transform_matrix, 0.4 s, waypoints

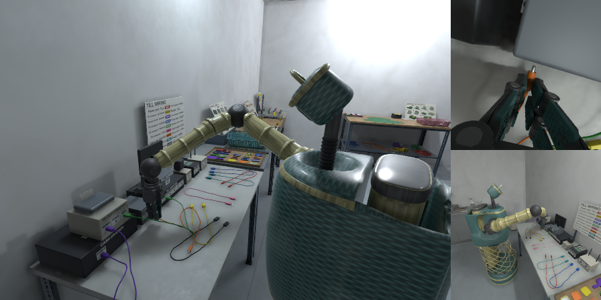R 702 156 852, 1 0 -100, 34 -94 1, 11. Base. Camera -106 699 1474, 58 -76 -31, -79 -61 2
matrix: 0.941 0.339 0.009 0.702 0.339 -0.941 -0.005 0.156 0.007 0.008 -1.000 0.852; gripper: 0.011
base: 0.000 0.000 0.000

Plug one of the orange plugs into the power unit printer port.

matrix: 0.944 0.331 0.008 0.706 0.331 -0.944 -0.005 0.160 0.006 0.007 -1.000 0.851; gripper: 0.000
